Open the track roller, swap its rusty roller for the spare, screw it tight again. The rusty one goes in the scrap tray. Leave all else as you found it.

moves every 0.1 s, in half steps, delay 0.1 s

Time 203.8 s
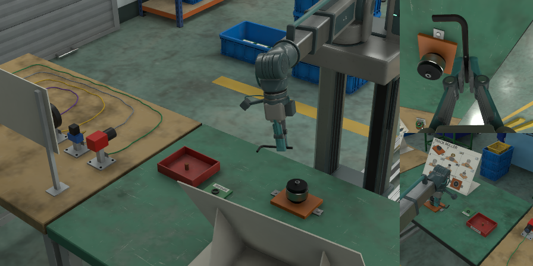C531 R547739614507599490532507595005e555686641

R504610506
R502590502
R502566500
R500542500
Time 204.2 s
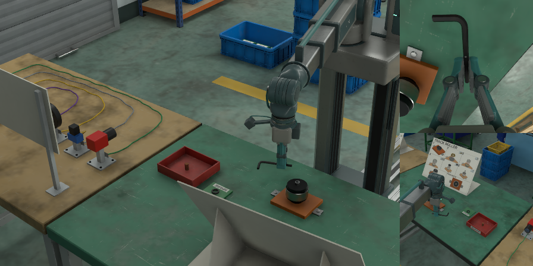C531 R547755615500600500523500597005e557699638

R500530500
R500518500
hold
hold
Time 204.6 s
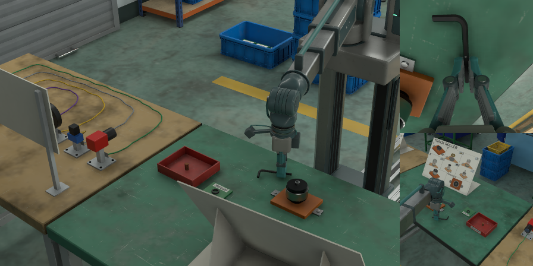C531 R547760615500600500523500597005e557703638

hold
hold
R500500500500500500514
hold
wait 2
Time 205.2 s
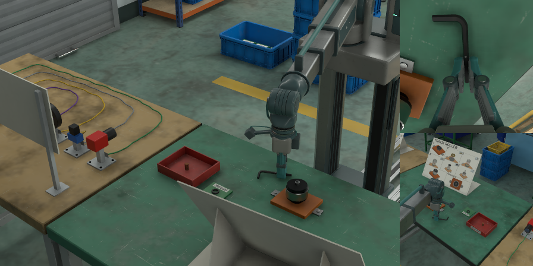C531 R547761615500600500523500597008e557703638

hold
hold
R500486500
R500464500
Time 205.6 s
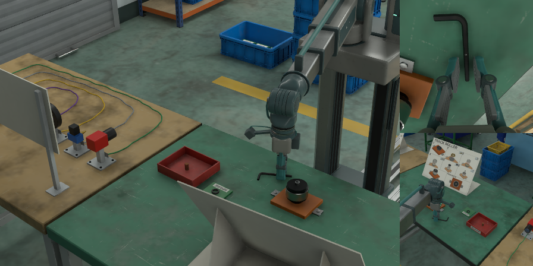C531 R547760615500600500523500597020e557702638

R502432504500500500540
R505402510
R514386529
R525386554
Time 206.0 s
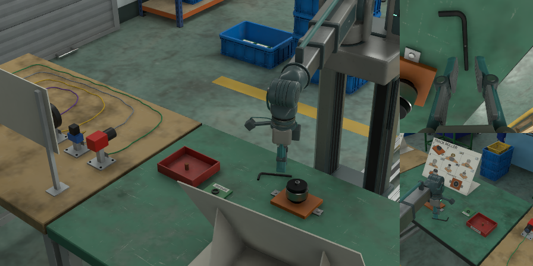C531 R548749616500600500523500597034e558691640

R536396576
R541406589
R537420584
R530438568
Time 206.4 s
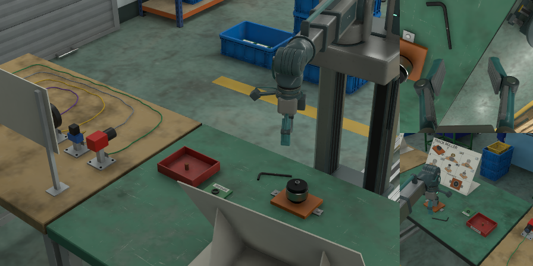C531 R553731628500600500523500597060e564677653

R521460545
R511480525
hold
hold
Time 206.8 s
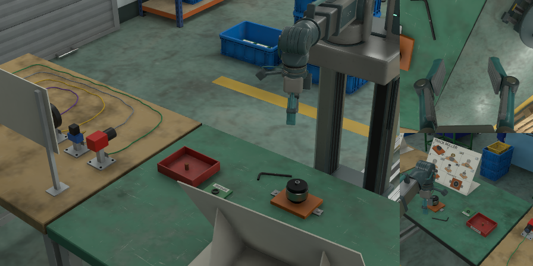C531 R556725636500600500523500597060e567672658

R500500500
hold
hold
hold
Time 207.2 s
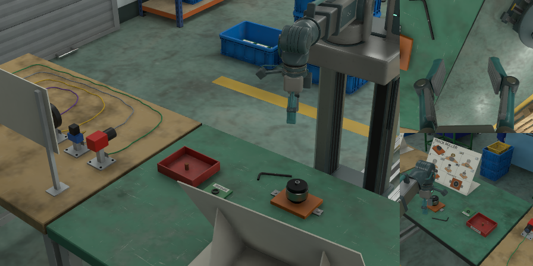C531 R556725636500600500523500597060e566672658

hold
hold
hold
hold
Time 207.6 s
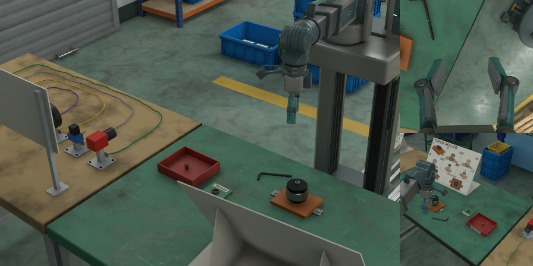C531 R556725636500600500523500597060e567672658

done
